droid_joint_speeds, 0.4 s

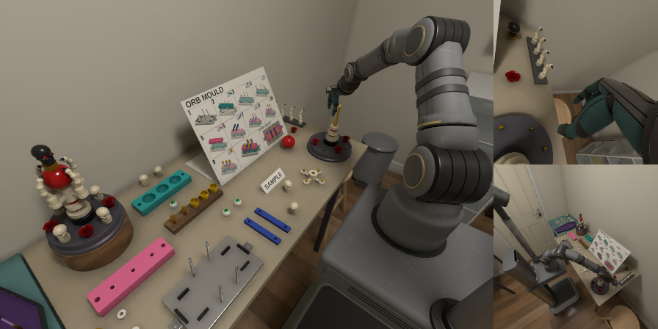R joints 56 43 9 83 -16 19 11, 445 -431 930, -1 1 -100, 66 -75 -1, 29, tips 13 11 104, 13 68 105, 5 37 62. Torso joints 580. Base. Camera 112 489 1400, 50 -59 -64, -76 -65 0

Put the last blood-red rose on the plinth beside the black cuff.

[-0.70, 0.62, -0.52, -0.60, 0.02, 0.14, 0.82, 0.64, 0.000, 0.000, 0.000, 0.000, 0.000, 0.000, 0.000, 0.000, 0.000, 0.000, 0.000, 0.000, 0.000]
